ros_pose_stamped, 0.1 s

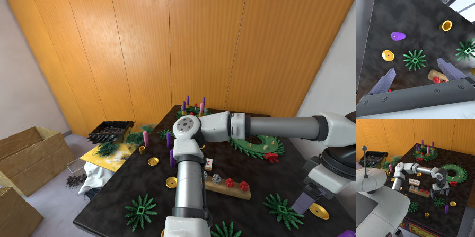R 555 -250 139, 1 0 -100, -67 74 0, 110. Base. Head 19 28. Camera 257 29 487, 83 29 -47, 33 -94 0
pose: {position: {x: 0.5546, y: -0.2499, z: 0.1393}, orientation: {x: -0.361, y: 0.932, z: -0.001, w: 0.002}}
gripper: {position: 0.1100}
base: {forward: 0.0000, left: 0.0000, turn_left: 0.000}
head: {pan: 0.336, tilt: 0.490}

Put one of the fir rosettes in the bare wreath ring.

pose: {position: {x: 0.5540, y: -0.2493, z: 0.1399}, orientation: {x: -0.361, y: 0.932, z: -0.001, w: 0.002}}
base: {forward: 0.0239, left: -0.0120, turn_left: 0.026}
